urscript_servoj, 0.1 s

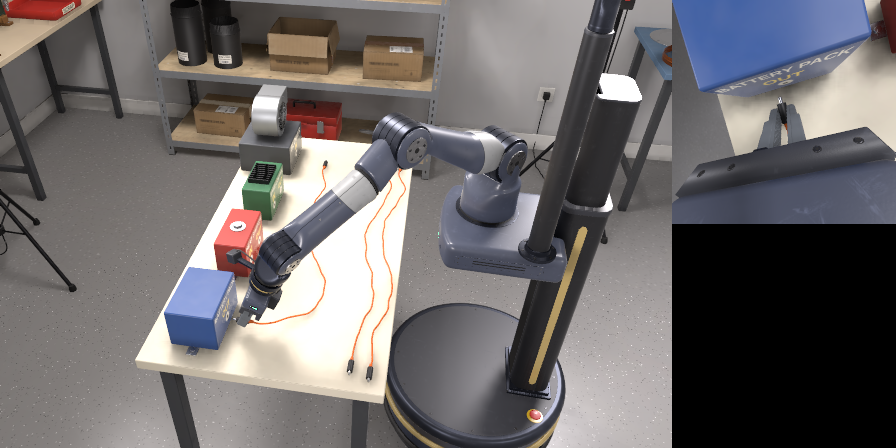R joints -48 71 41 -22 53 57, 579 477 848, 42 2 -91, 4 -100 0, 11. Torso joints 501. Camera 205 1328 1824, 15 -77 -62, -98 -20 1
servoj([-0.8379, 1.2333, 0.7169, -0.3877, 0.9172, 0.9972])
rq_move(229)
set_torso([0.501])

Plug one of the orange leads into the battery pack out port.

servoj([-0.8152, 1.2416, 0.7192, -0.3853, 0.8999, 0.9778])
rq_move(255)
